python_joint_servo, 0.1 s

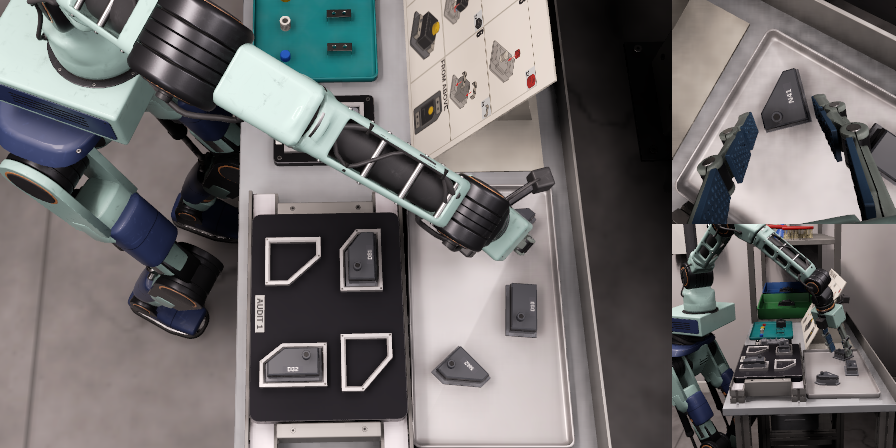R joints 34 50 31 87 2 42 -82, 625 -22 45, 17 39 -91, 92 -40 0, 60. Torso joints 374. Camera 571 -528 1229, -13 34 -93, 94 35 0
arm.servo_j([0.591, 0.881, 0.539, 1.520, 0.034, 0.736, -1.425])
arm.gripper.move(0.060)
torso.move(0.374)

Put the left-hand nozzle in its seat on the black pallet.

arm.servo_j([0.588, 0.885, 0.538, 1.523, 0.033, 0.726, -1.424])
